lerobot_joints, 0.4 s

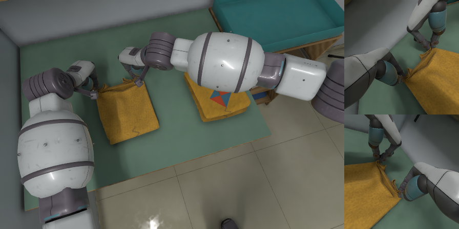R joints 69 12 -71 60 38 -48 31, 873 62 61, 5 -1 -100, 93 37 5, 0, tips 19 48 154, 25 65 155, 6 62 154. L joints 55 21 -29 57 48 -55 -23, 897 219 62, 5 -1 -100, -87 50 -5, 0, tips 15 -51 153, 27 -65 155, 6 -63 155. Torso joints 553. Base. Camera 435 161 721, 32 -20 -93, -49 -87 2
{"right_j1.pos": 68.8, "right_j2.pos": 12.4, "right_j3.pos": -71.4, "right_j4.pos": 59.8, "right_j5.pos": 37.5, "right_j6.pos": -48.3, "right_j7.pos": 31.0, "right_grip.pos": 0, "right_thumb_x.pos": 19.1, "right_thumb_y.pos": 47.7, "right_thumb_z.pos": 153.9, "right_index_x.pos": 25.4, "right_index_y.pos": 64.6, "right_index_z.pos": 155.1, "right_middle_x.pos": 5.6, "right_middle_y.pos": 62.2, "right_middle_z.pos": 154.2, "left_j1.pos": 55.1, "left_j2.pos": 20.6, "left_j3.pos": -29.4, "left_j4.pos": 57.2, "left_j5.pos": 47.9, "left_j6.pos": -55.2, "left_j7.pos": -23.0, "left_grip.pos": 0, "left_thumb_x.pos": 15.0, "left_thumb_y.pos": -51.5, "left_thumb_z.pos": 152.9, "left_index_x.pos": 26.7, "left_index_y.pos": -64.8, "left_index_z.pos": 155.3, "left_middle_x.pos": 5.8, "left_middle_y.pos": -63.3, "left_middle_z.pos": 155.0, "t1.pos": 553.4, "forward.pos": 0.0, "left.pos": 0.0, "turn_left.pos": 0.0}

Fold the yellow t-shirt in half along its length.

{"right_j1.pos": 70.0, "right_j2.pos": 9.4, "right_j3.pos": -70.6, "right_j4.pos": 52.9, "right_j5.pos": 42.9, "right_j6.pos": -49.4, "right_j7.pos": 26.9, "right_grip.pos": 0, "right_thumb_x.pos": 24.4, "right_thumb_y.pos": 77.4, "right_thumb_z.pos": 141.7, "right_index_x.pos": 29.0, "right_index_y.pos": 43.3, "right_index_z.pos": 146.7, "right_middle_x.pos": 6.5, "right_middle_y.pos": 54.6, "right_middle_z.pos": 150.2, "left_j1.pos": 59.0, "left_j2.pos": 18.2, "left_j3.pos": -30.3, "left_j4.pos": 49.4, "left_j5.pos": 48.3, "left_j6.pos": -57.1, "left_j7.pos": -24.3, "left_grip.pos": 0, "left_thumb_x.pos": 24.3, "left_thumb_y.pos": -78.7, "left_thumb_z.pos": 142.6, "left_index_x.pos": 28.8, "left_index_y.pos": -43.3, "left_index_z.pos": 146.2, "left_middle_x.pos": 6.7, "left_middle_y.pos": -54.0, "left_middle_z.pos": 150.4, "t1.pos": 553.5, "forward.pos": 0.0, "left.pos": 0.0, "turn_left.pos": 0.0}
